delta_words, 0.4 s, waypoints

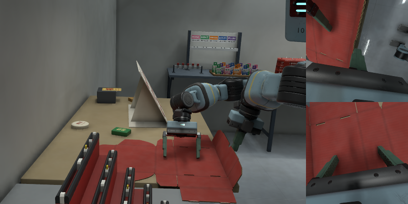R 122 466 1099, -1 81 -59, -100 0 1, 109. L 304 416 1063, -26 96 1, 96 26 -2, 0. Base. Camera 484, 1 24 97, 100 -4 0

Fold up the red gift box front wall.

R right 3 down 19 near 4 tipaway 1 open 1 L left 51 up 1 near 14 tipright 8 B500500500
